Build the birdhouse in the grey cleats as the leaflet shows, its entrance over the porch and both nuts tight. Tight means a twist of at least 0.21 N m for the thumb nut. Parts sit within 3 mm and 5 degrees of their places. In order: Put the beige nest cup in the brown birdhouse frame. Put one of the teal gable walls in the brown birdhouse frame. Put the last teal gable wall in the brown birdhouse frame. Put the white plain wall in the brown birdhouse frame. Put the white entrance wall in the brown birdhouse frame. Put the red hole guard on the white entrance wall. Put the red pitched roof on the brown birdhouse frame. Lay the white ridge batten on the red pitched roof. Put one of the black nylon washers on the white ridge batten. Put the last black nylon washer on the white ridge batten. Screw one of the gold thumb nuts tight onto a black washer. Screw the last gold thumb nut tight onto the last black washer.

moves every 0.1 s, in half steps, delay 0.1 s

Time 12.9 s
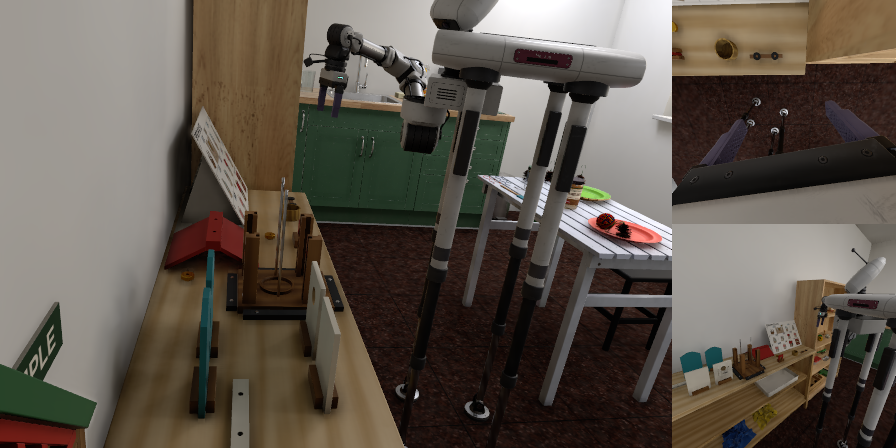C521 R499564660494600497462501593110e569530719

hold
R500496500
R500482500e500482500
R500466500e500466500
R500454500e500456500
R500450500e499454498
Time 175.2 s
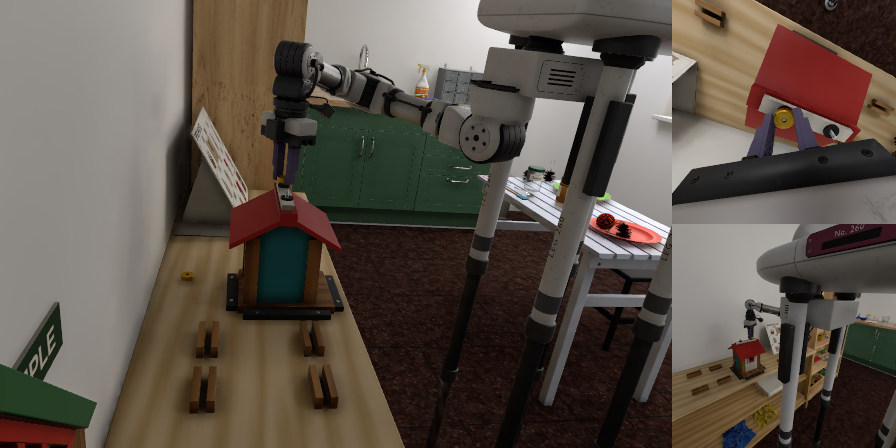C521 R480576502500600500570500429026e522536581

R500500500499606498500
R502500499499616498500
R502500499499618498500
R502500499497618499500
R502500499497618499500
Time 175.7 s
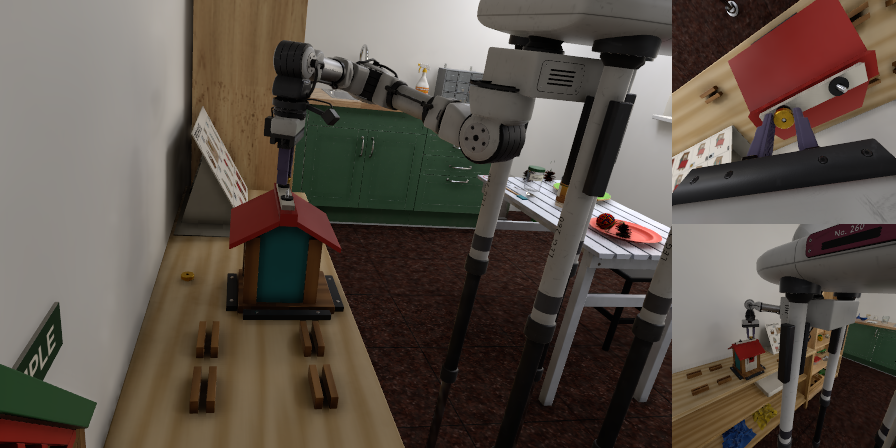C521 R480576502499600501467501406026e523529581

R502500499496618498500
R502500499497616499500
R502502499497616499500
R502502499497618499500
R502502499499618498500
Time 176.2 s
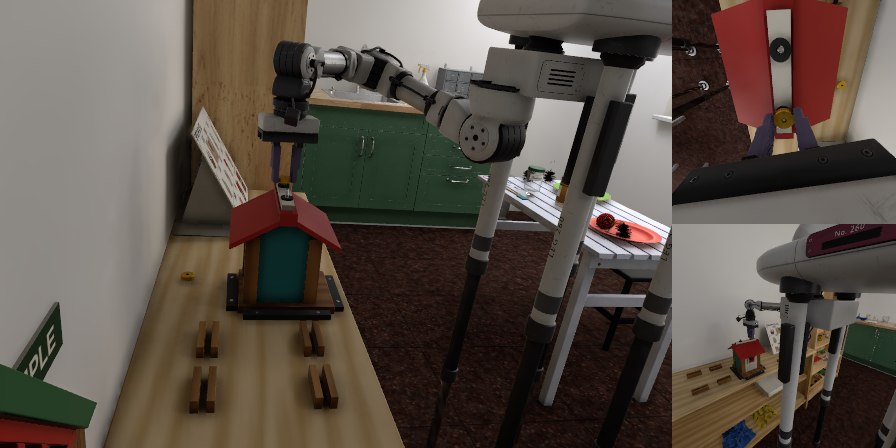C521 R480576502500600500403500476026e525523581

R502502499499618498500
R502502499499618498500
R502502499499618498500e501492497
R502502499499616498500e499500498
R502502499499616498500e497504499
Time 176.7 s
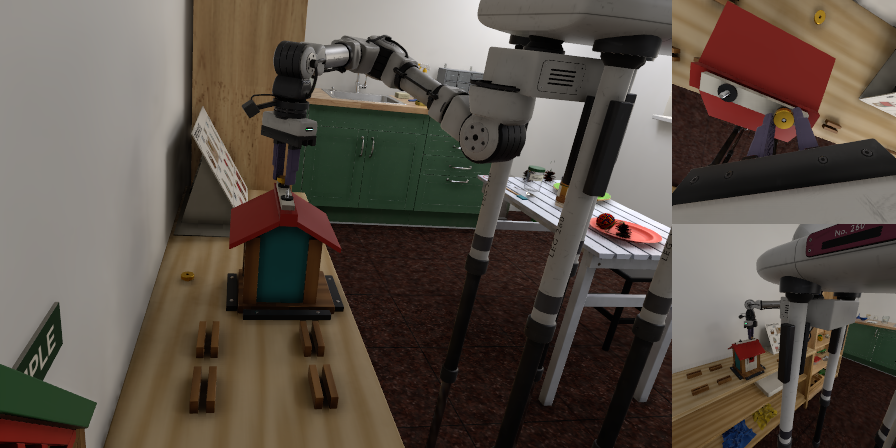C521 R480576502499600500436499577026e527515580

R502502499499618498500e497506499
R501502497499618498500e500500500
R502502499498618497500e498506501
R502502499497618499500e500500500
R502502499497618499500e499508503
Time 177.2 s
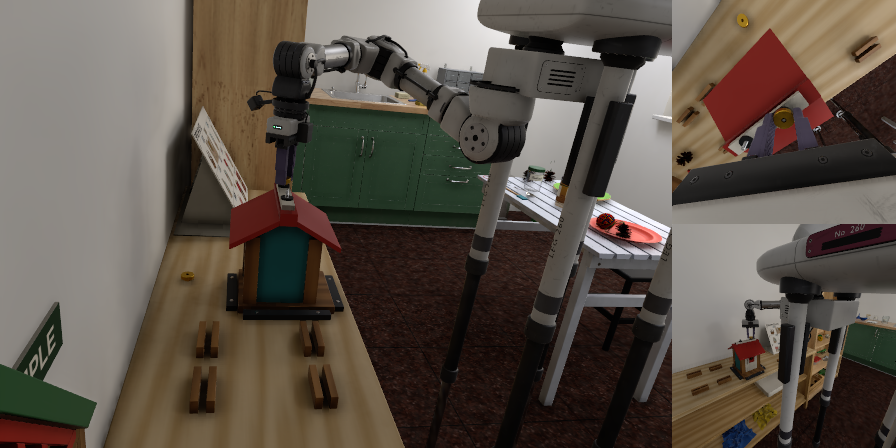C521 R480577502500600500540500591026e527515580

R502502499499616498500e498506501
R502502499499616498500
R502502499499608498500e500500500
R502502499499588498500e497510502
R502502499499558498500
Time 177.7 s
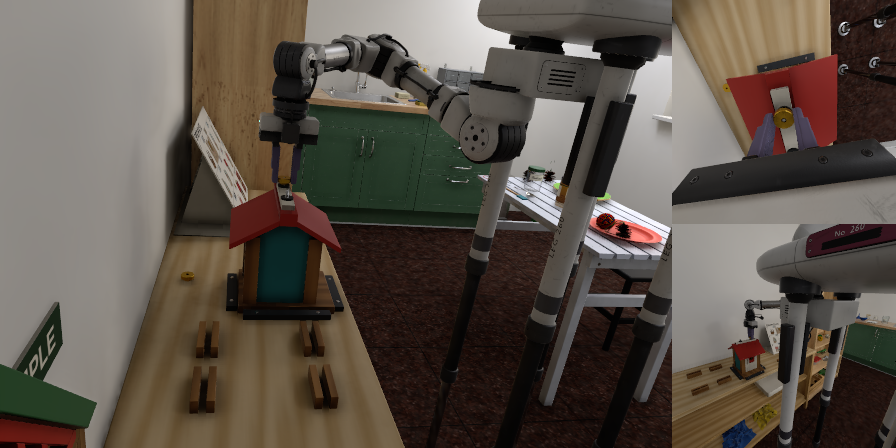C521 R480577502499600500599501511026e527514580

R502502499499526498500
hold
hold
R502502499500500500510
hold
hold
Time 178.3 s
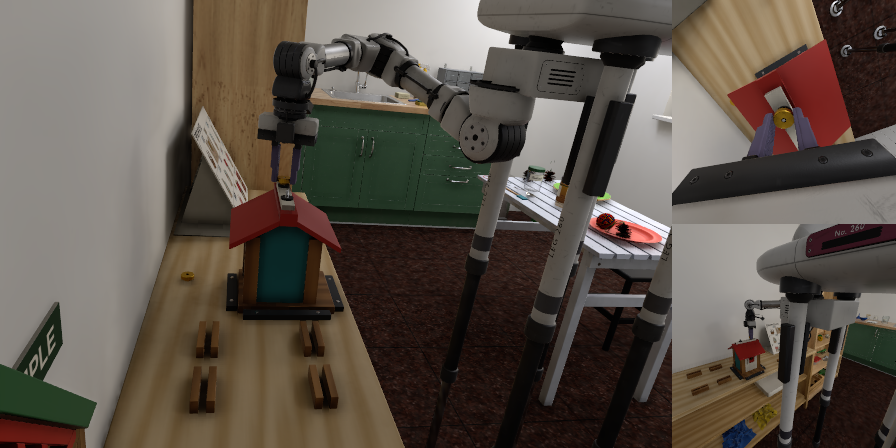C521 R480577502499600500600501491026e528514580

hold
R500500500500490500500
R498498501500450500500
R498498501500406500500
R500500500501386502500
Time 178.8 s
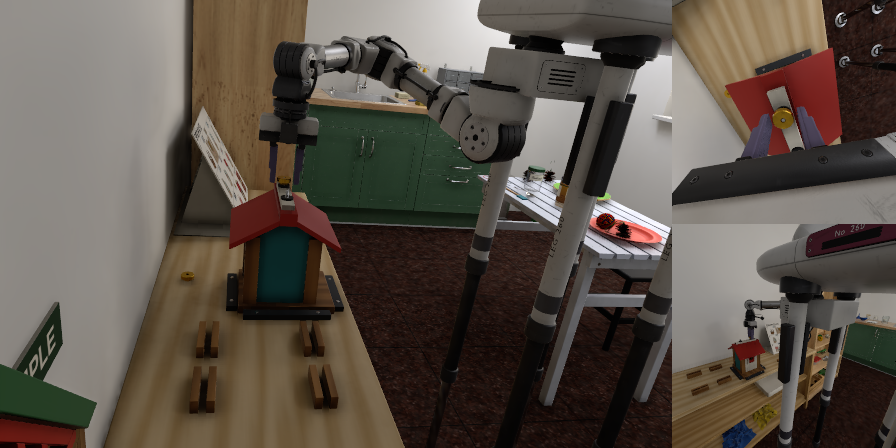C521 R480577502500600500598500517036e527515580

R500500500501382502500e489540504
R500500500501382502500
R500500500501382502500
R500500500501382502500
R500500500501382502500
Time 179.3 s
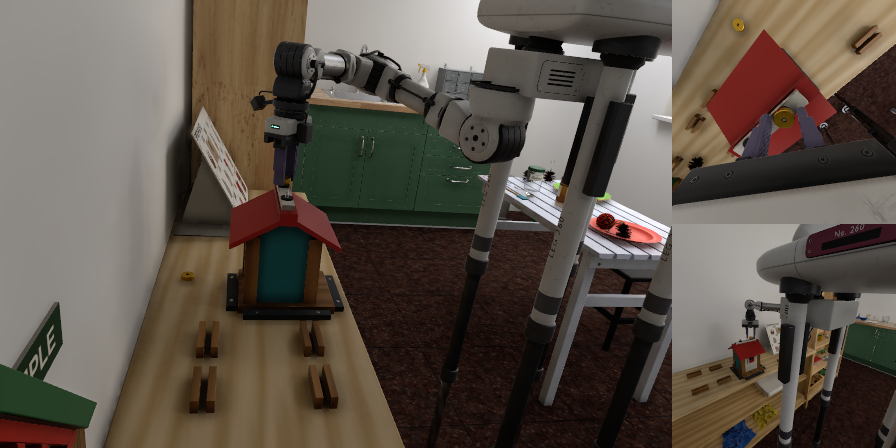C521 R481577502500600500528500596036e525525581

R498500501501384502500
R498500501501384502500
R500500500501382502500e493530500
R502500499501382502500
R500500500503382501500e500496500
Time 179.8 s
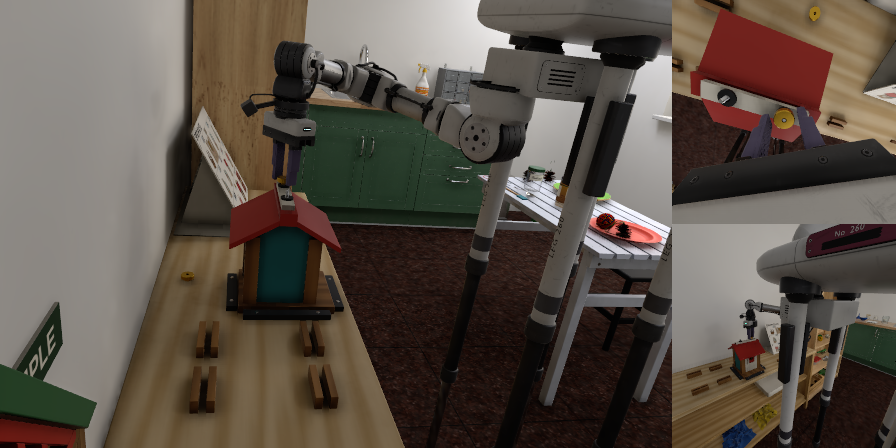C521 R481577502500600500427500568036e523532582

R500500500503382501500
R500500500500382500500
R499502498500382500500e504490502
R500500500501382502500
R501498502501382502500
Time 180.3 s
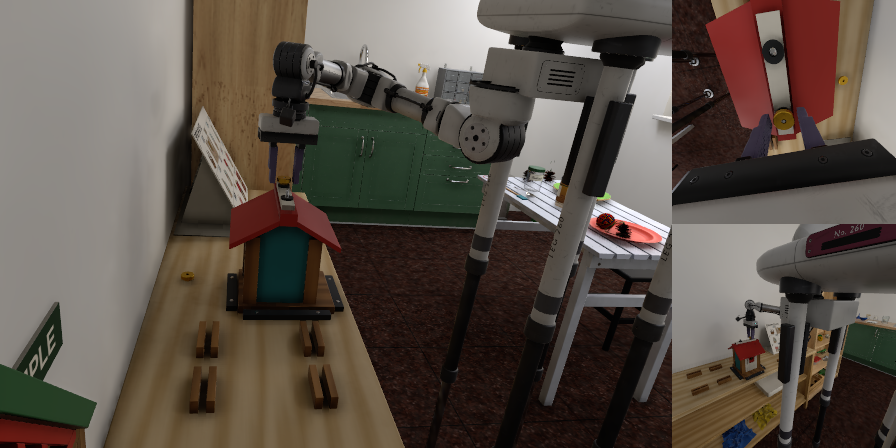C521 R480577502500600500407500464036e523533581

R500500500501382502500e497512499
R497500499501382502500e501486497
R500500500503382501500
R500500500501382502500
R500502500500382500500e500502500
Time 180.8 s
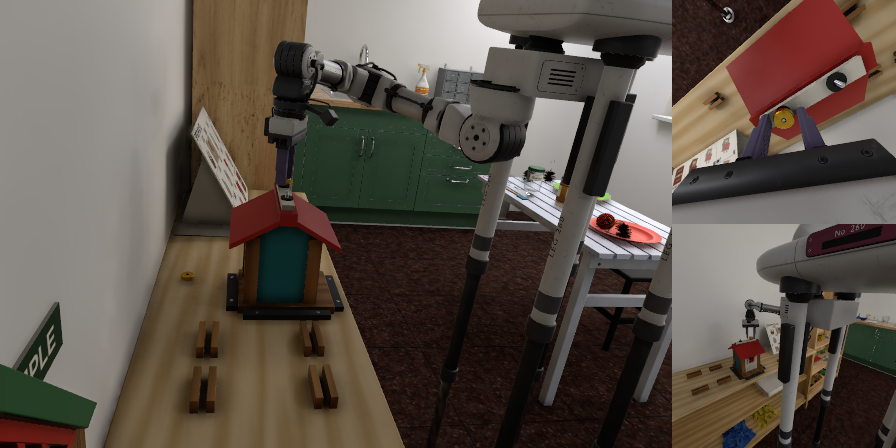C521 R480577502499600500491500400036e523533581

R500500500502386499500e505478501
R500498500501402502500
R500500500501424502500
R500502500500458500500
R500500500500486500500
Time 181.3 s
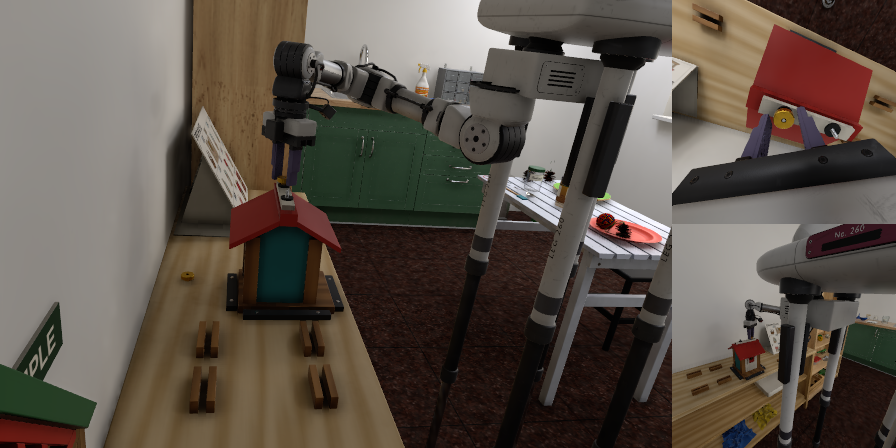C521 R480577502500600500572500430036e523533581

hold
hold
R500500500500502500464
hold
R500500500500500500500
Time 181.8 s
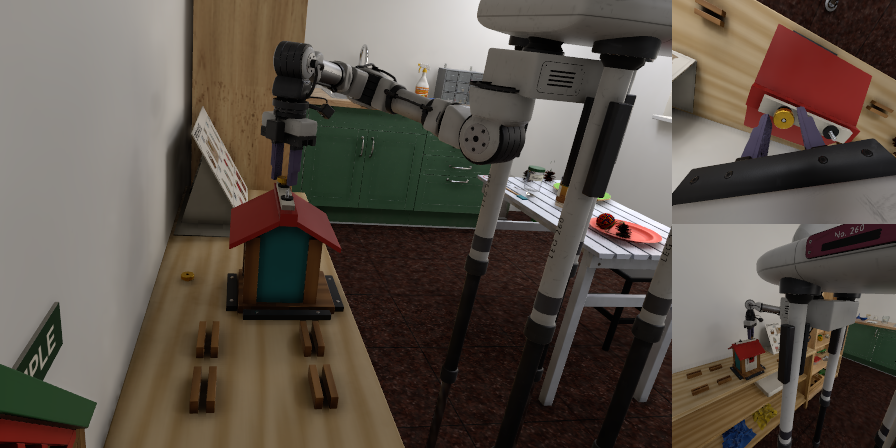C521 R480577502500600500573500432036e523533581

hold
hold
hold
hold
hold
R500500500500508500500
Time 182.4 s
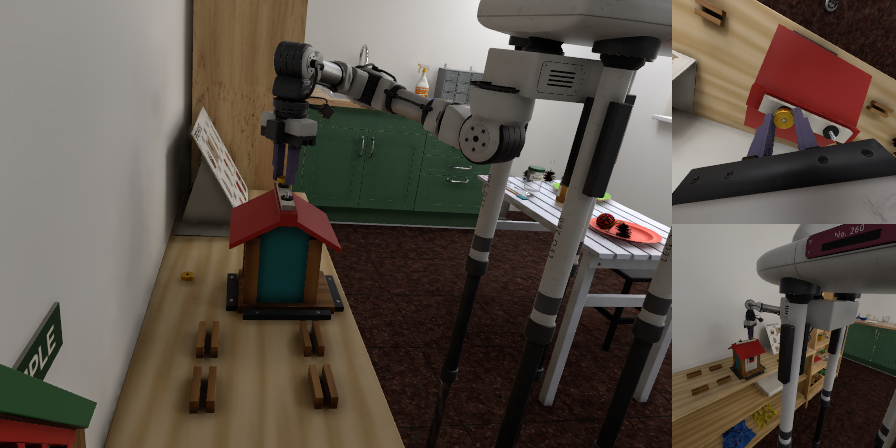C521 R480577502500600500573500432026e523533581

R500500500500550500500
R500500500499594498500
R502500499499614498500
R502502499499618498500
R502502499499618498500
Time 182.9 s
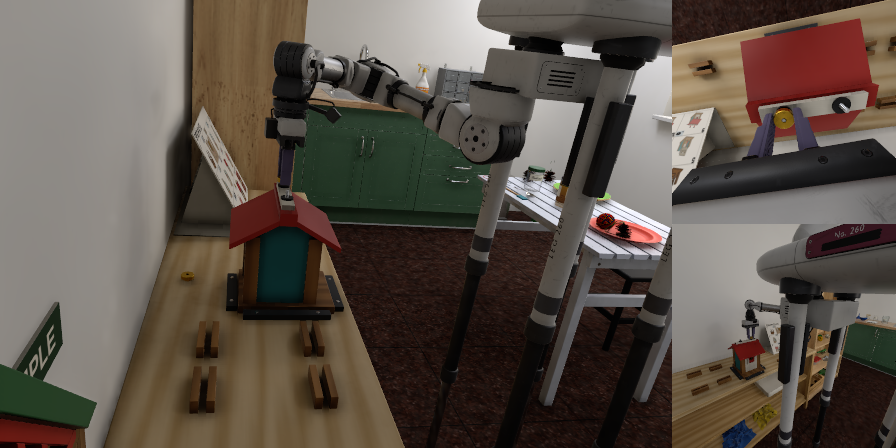C521 R480577502500600500512500401026e523529581

R502502499497618499500
R502502499497618499500
R502502499497618499500
R502502499497618499500
R502502499499618498500
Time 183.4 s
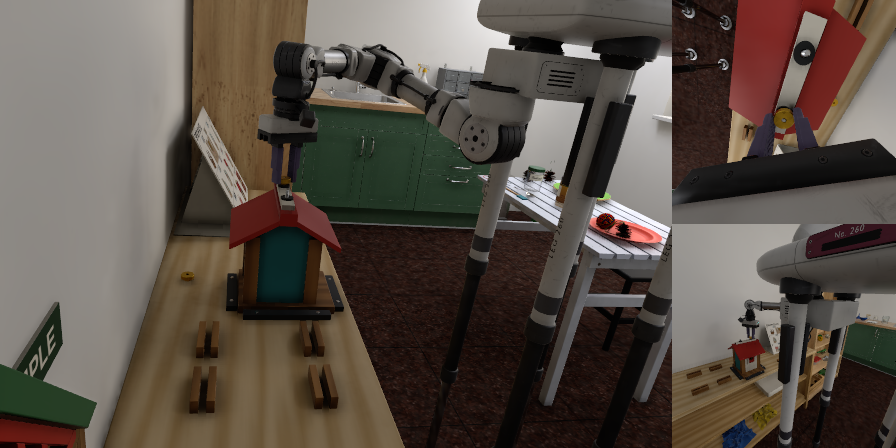C521 R480577502500600500411500455026e526519581

R502502499499618498500
R502502499499618498500e500496500
R502502499499618498500
R502502499499618498500e500500500
R502502499499618498500e498506501
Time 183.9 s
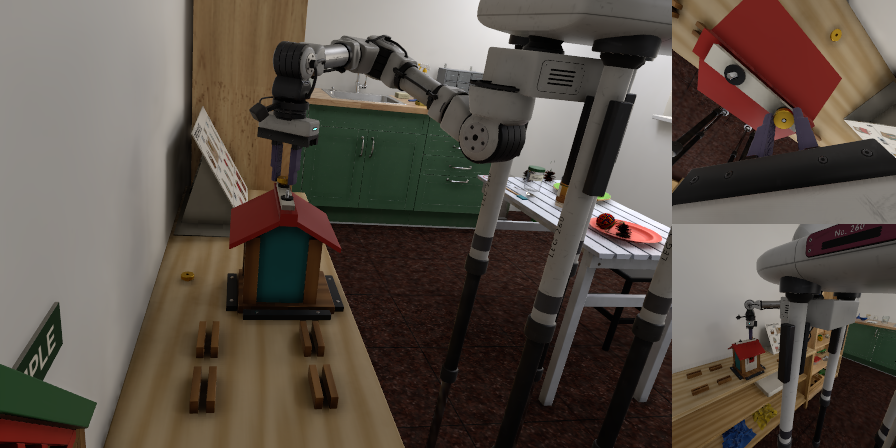C521 R480577502499600500414499552026e527515580

R502502499499616498500e500500500
R502502499497618499500e501502502
R502502499497618499500e503498501
R502502499497618499500e497512502
R502502499499618498500
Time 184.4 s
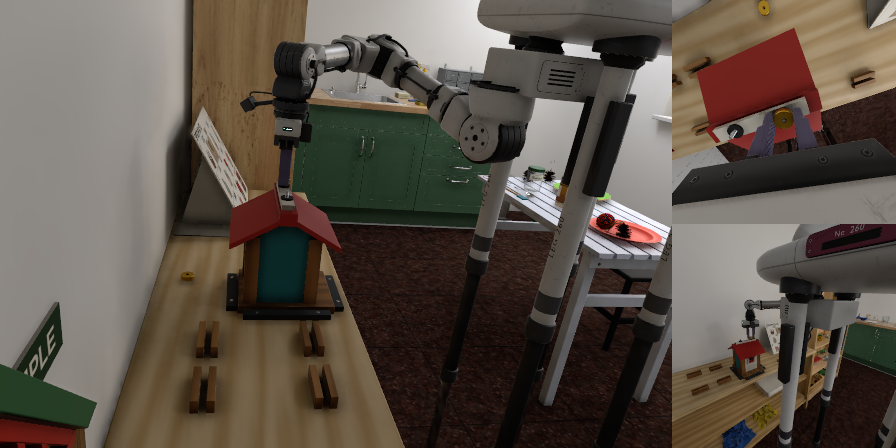C521 R480577502499600501508500600026e527514580

R502502499496618498500e498508501
R502502499497618499500e499510503
R502502499499618498500e502496499
R502502499499614498500e498504501
R502502499499598498500
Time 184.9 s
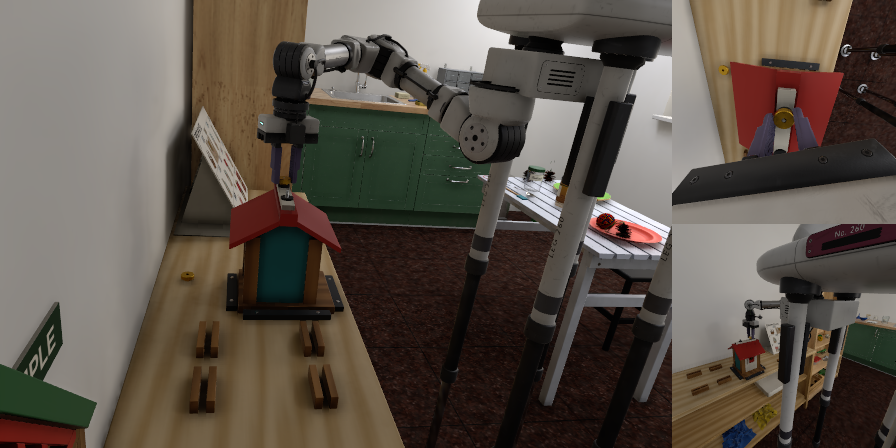C521 R480577502500600500596500527026e527515580

R502502499499576498500e502492499
R502502499499544498500
hold
hold
hold
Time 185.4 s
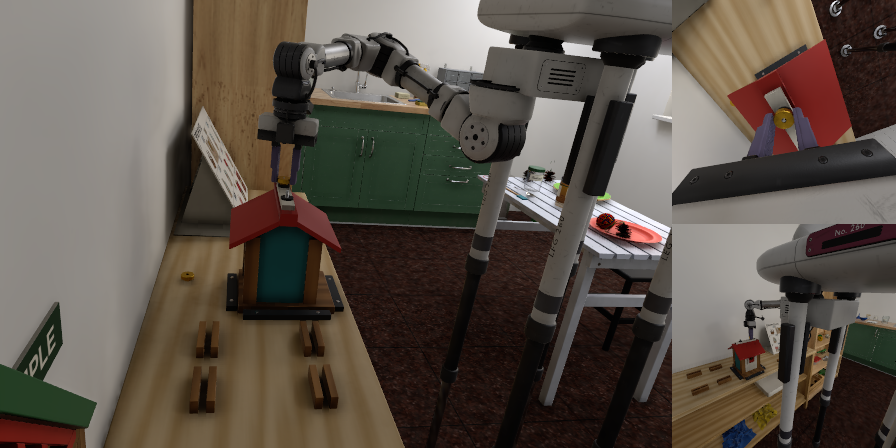C521 R480577502499600500600501491026e528513580

R502502499499498498510
hold
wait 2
R500502500500500500500
R500500500
R500500500500472500500
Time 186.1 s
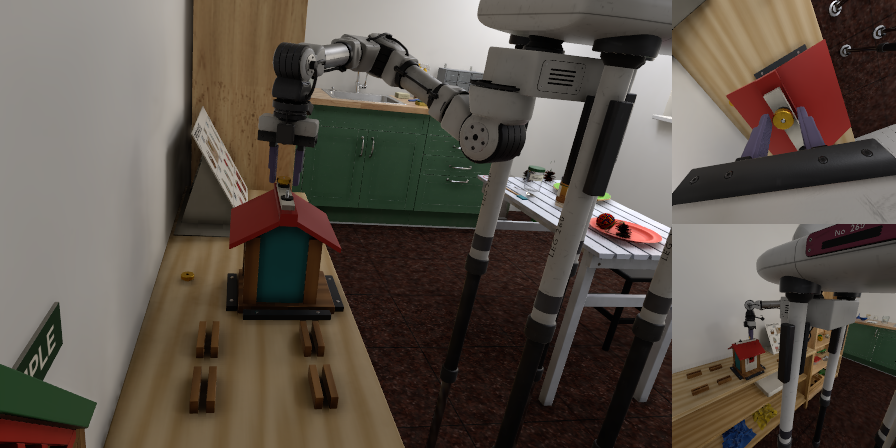C521 R480577502500600500600500491036e528514580

R500498500500426500500
R499500498501394502500
R497500499501382502500
R500500500500382500500e490542506
R501500502501382502500
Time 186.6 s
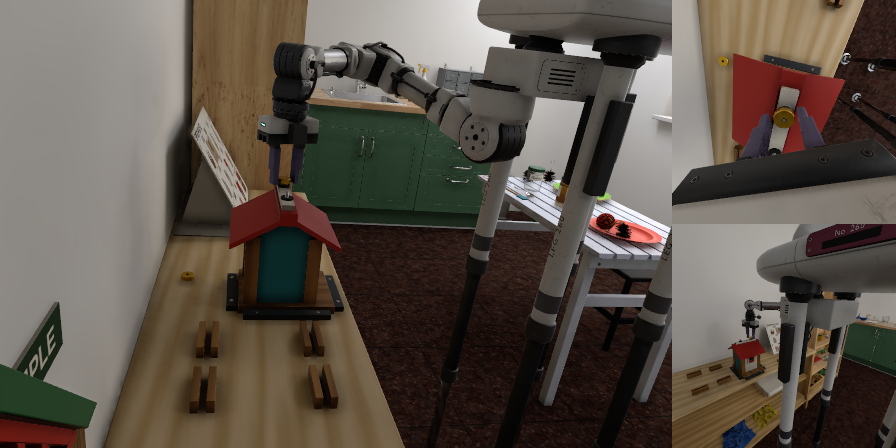C521 R480577502500600500575500566036e526519581

R500500500501382502500
R500500500501382502500
R500500500501382502500
R500500500501382502500
R498500501501382502500
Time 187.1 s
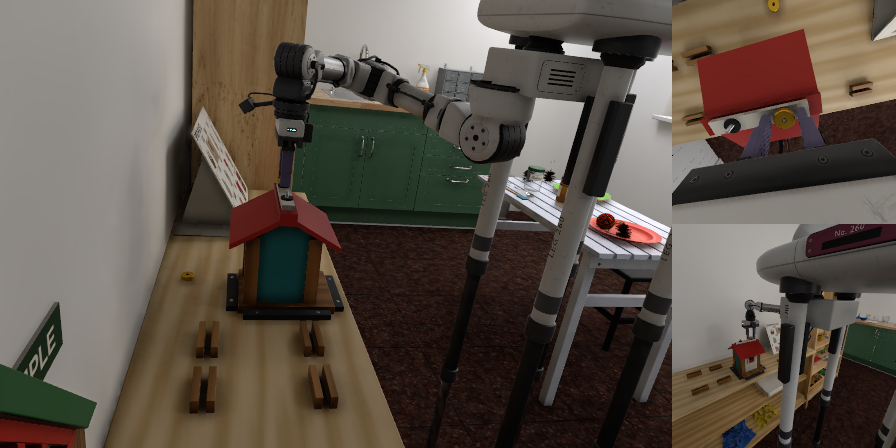C521 R481577502500600500474500597036e524528582

R500500500501382502500e492532498
R500500500500382500500e496510498
R500500500502382499500e503488501
R500498500501382502500
R500500500501382502500
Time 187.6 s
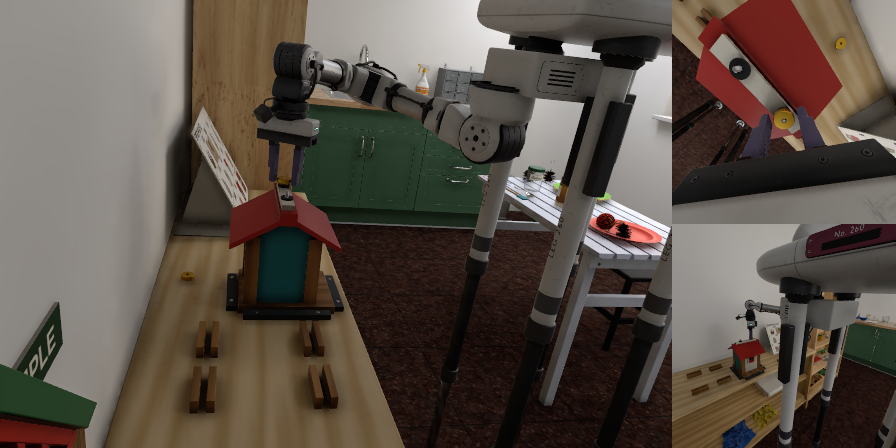C521 R481577502500600500400500508036e523532581

R500502500501382502500e499498498
R500500500501382502500e503488501
R500498500501382502500
R500500500500382500500
R499502498500382500500e502488499
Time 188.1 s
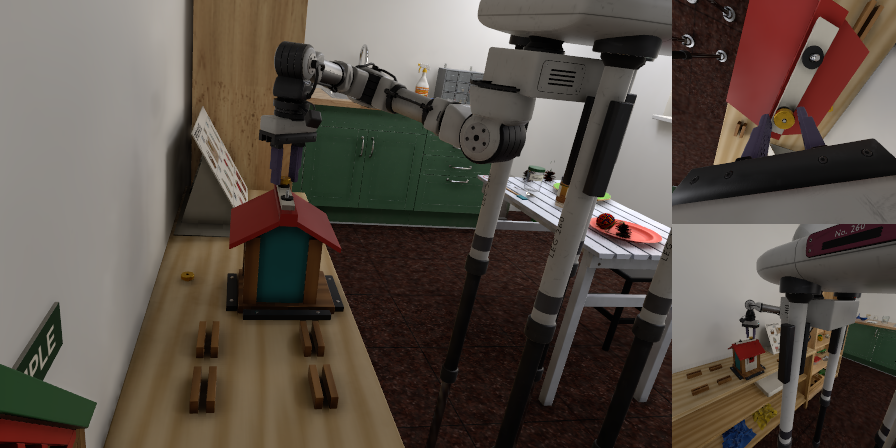C521 R481577502500600500440500420036e523533582

R500502500501382502500
R501498502501382502500
R500500500501382502500
R497500499501394502500
R500500500503412501500
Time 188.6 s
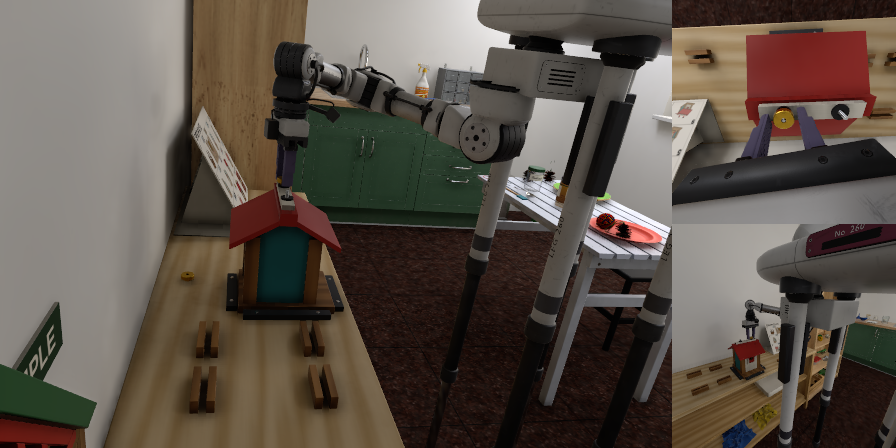C521 R480577502500600499552500415036e522536581

R500500500503440501500
R500500500500474500500
hold
R500500500500500500500
hold
R500500500500500500464
hold
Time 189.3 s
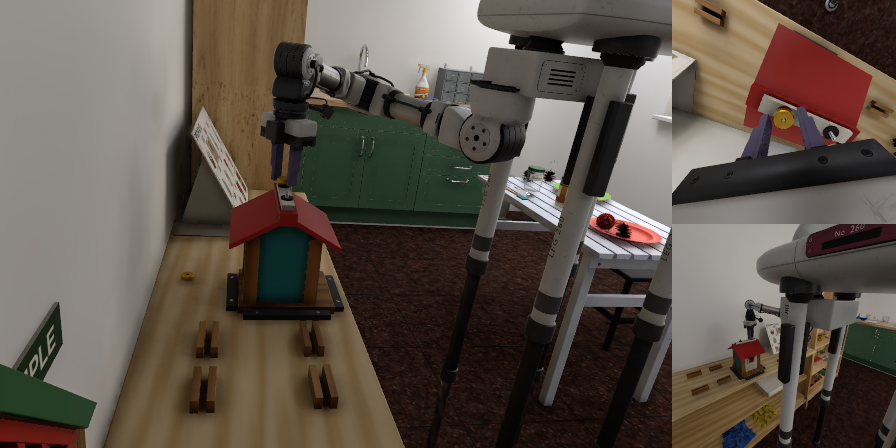C521 R480577502500600500573500432036e521537581

hold
hold
hold
hold
R500500500500526500500
R500500500500574500500
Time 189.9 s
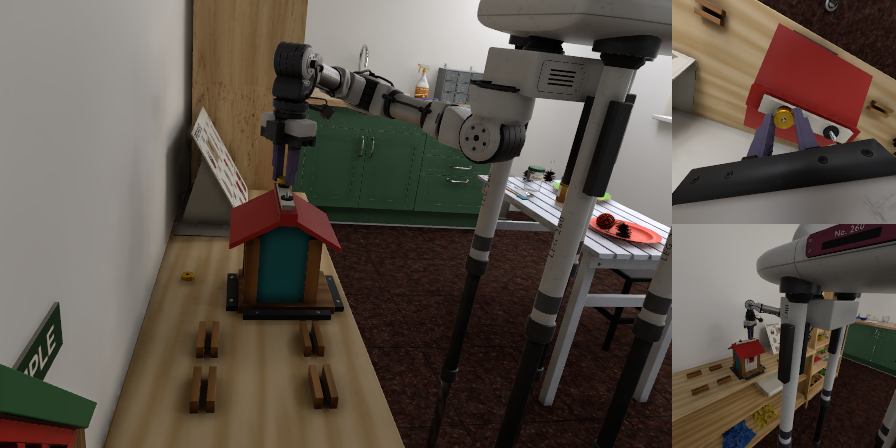C521 R480577502500600500572500430026e522537581

R500500500499608498500
R502500499499616498500
R502500499499618498500
R502502499497618499500
R502502499497618499500
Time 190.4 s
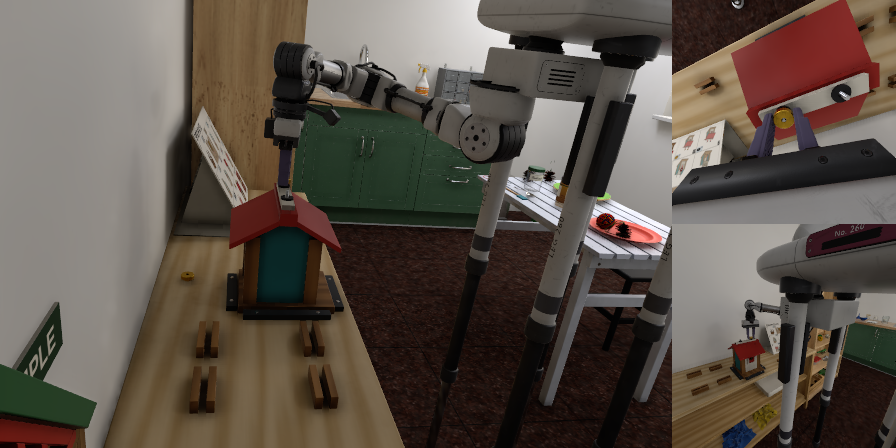C521 R480577502500600501490501401026e523532581

R502502499497618499500
R502502499497616499500
R501502497497616499500
R501502497497618499500
R501502497497618499500
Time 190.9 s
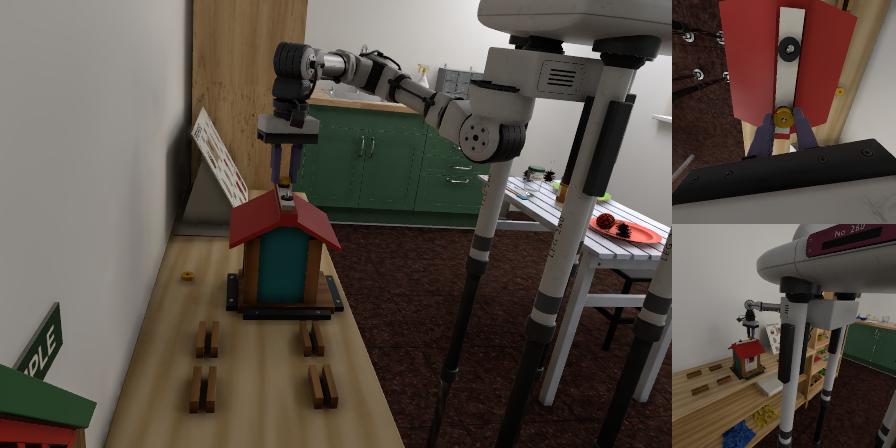C521 R480577502500600501403500475026e525522581

R501502497497618499500
R501502497497618499500
R501502497499618498500
R501502497499618498500e500498500
R501502497497618499500
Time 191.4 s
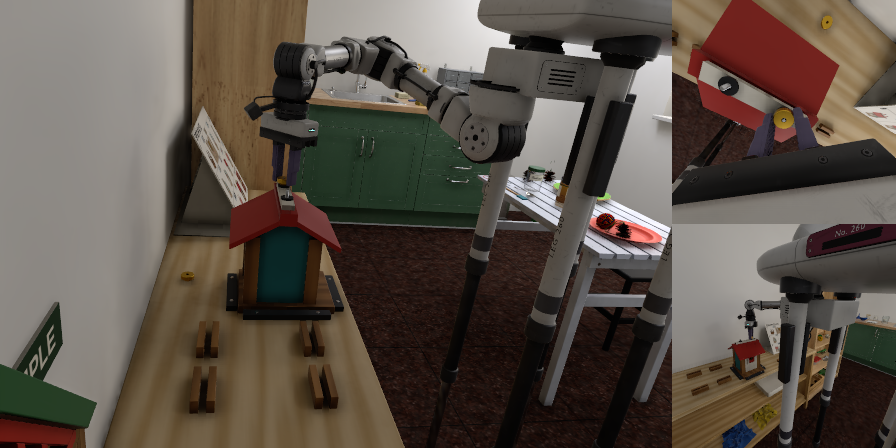C521 R480577502499600500427499568026e527514580

R501502497497618499500e497512502
R501502497497618499500
R499502498497618499500e502496499
R499502498497618499500e499508503
R499502498497618499500e501502502
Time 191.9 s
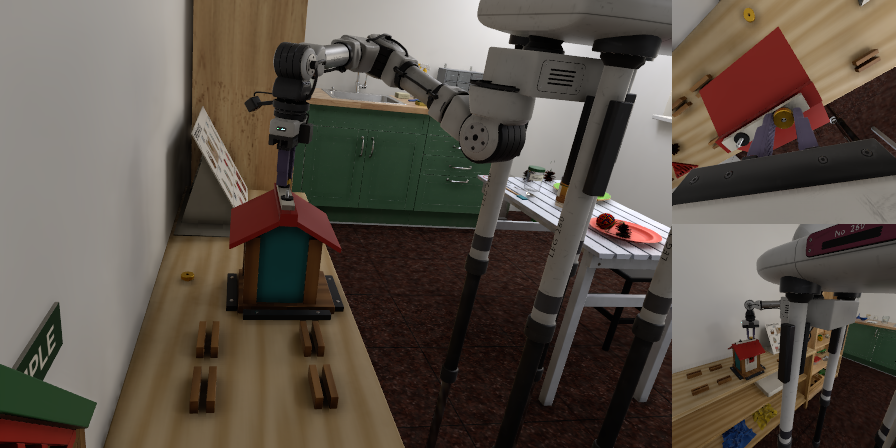C521 R480577502499600501529500596026e527514580

R499502498497618499500e498512504
R500502500497618499500
R500502500497606499500
R502502499499588498500e507478496
R502502499500560500500
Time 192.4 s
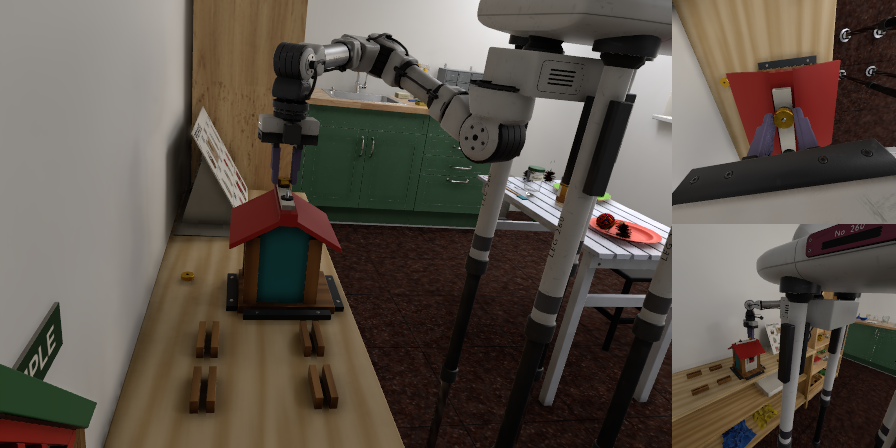C521 R480577502500600500598500519026e528513580

R502502499500526500500
hold
hold
R502502499499500498510
R502502499499500498509
R502502499500498500500
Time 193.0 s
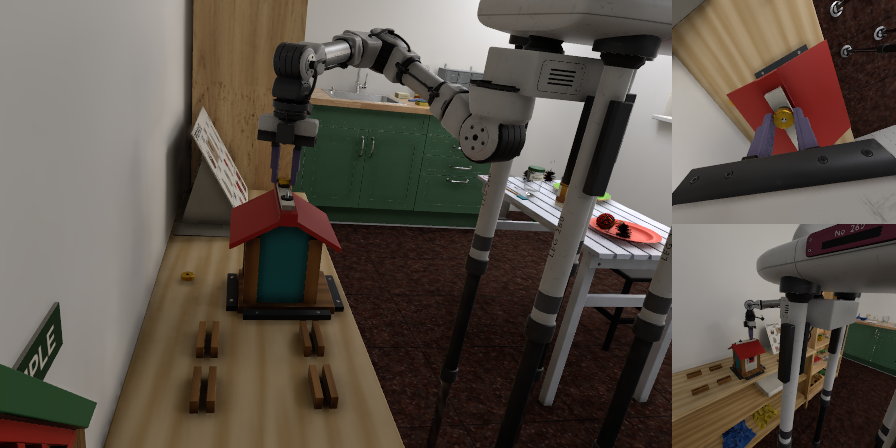C521 R480577502500600500600500492026e528511579

hold
hold
hold
R498500501500492500500
R498500501500454500500
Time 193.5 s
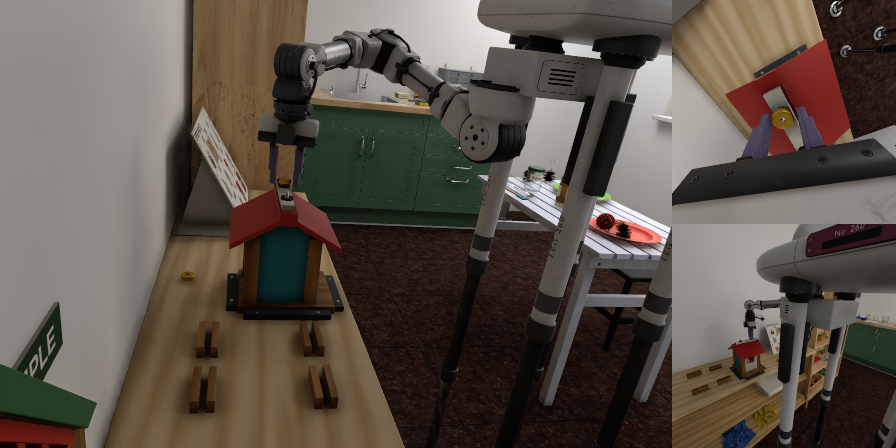C521 R481577502500600500600500492035e528511579

R500500500500412500500
R500500500501392502500
R500500500501388502500
R500500500501388502500e490540506
R500500500501388502500
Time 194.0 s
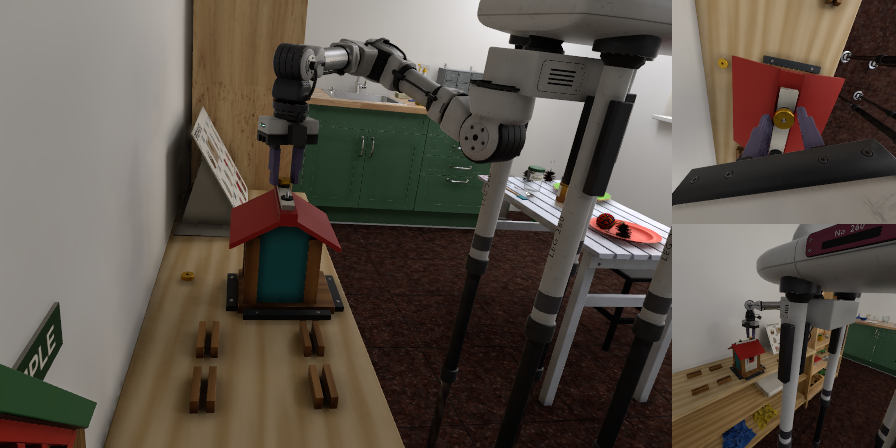C521 R480577502500600500577500563035e526518581

R500500500501388502500
R500498500501388502500
R500500500501390502500
R500500500500390500500
R498500501500388500500
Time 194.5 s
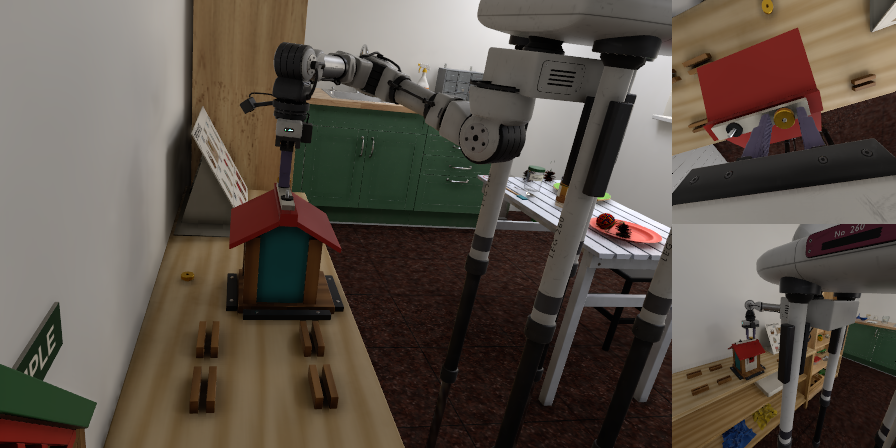C521 R481577502499600500483500599035e524526582

R498500501501388502500
R500500500501388502500
R502500499501388502500e491530496
R500502500501388502500e500502500
R500500500501390502500e502488499
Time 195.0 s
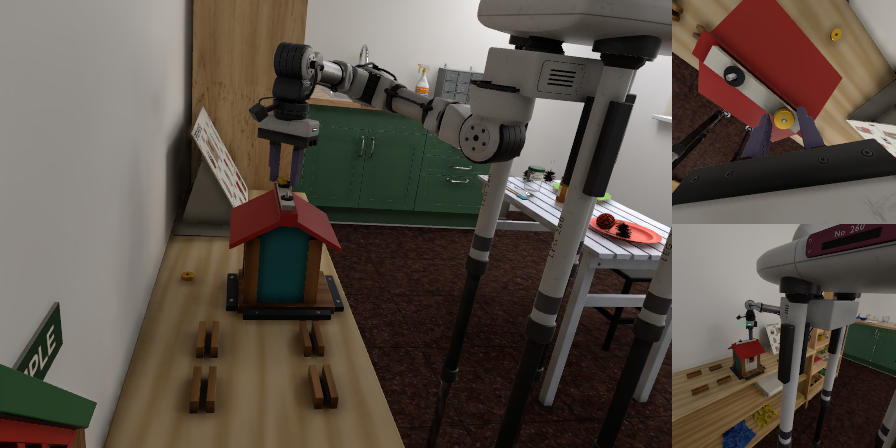C521 R481577502500600500406500534035e522534581

R500498500501390502500
R500500500501388502500
R500502500500388500500e503492501
R500500500502388499500e502484499
R500498500501388502500
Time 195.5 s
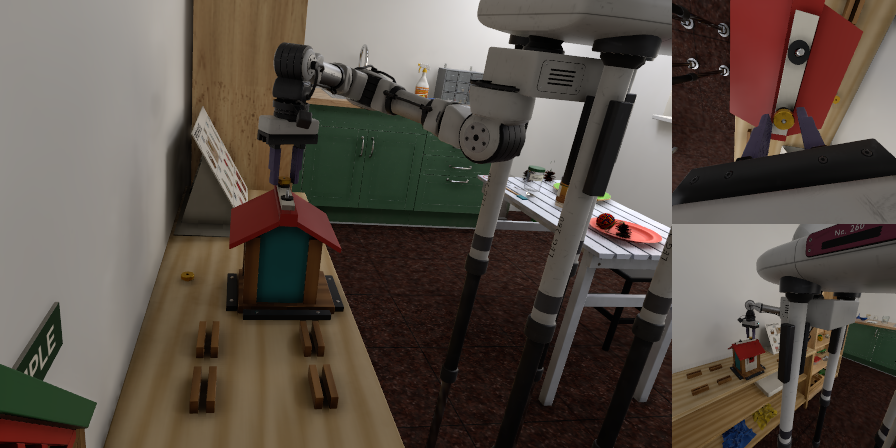C521 R480578502500600499424500435035e523533582

R500500500501388502500
R500502500501390502500e502492499
R500500500501392502500e505480501
R500498500501408502500
R500500500500428500500
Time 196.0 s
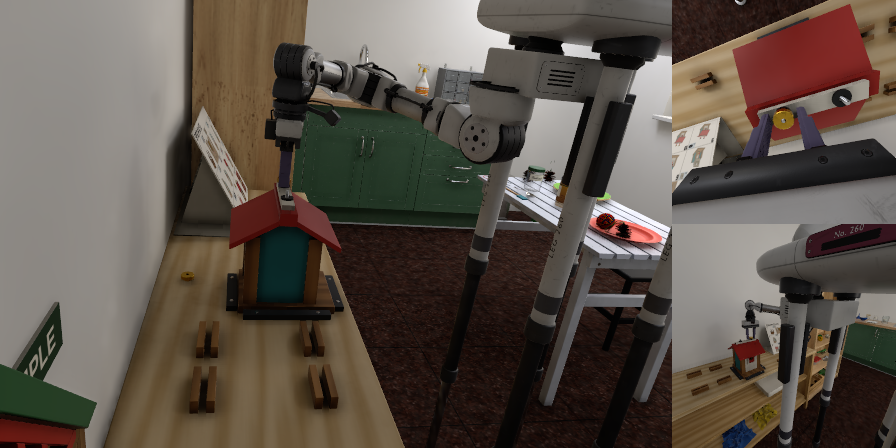C521 R480577502499600500518500402035e523532582

R500502500502460499500
R500500500500486500500
R500500500500498500500
hold
R500500500500502500464
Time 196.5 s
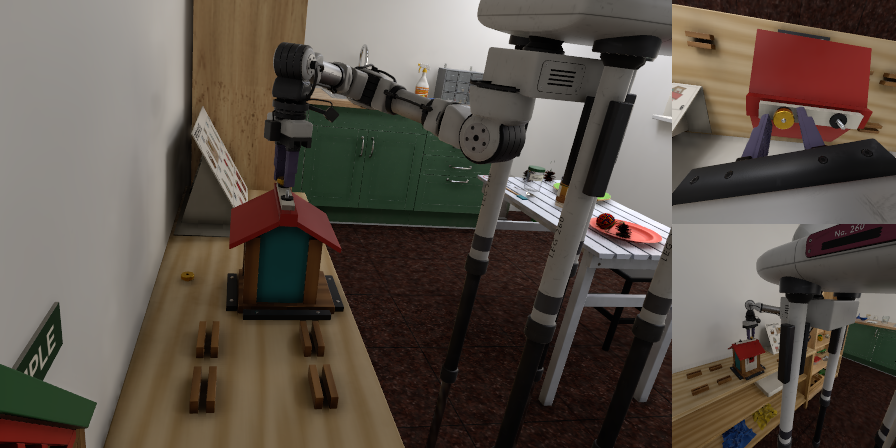C521 R480577502500600500551500414035e522534582

hold
hold
hold
R500500500500508500500
R500500500500548500500
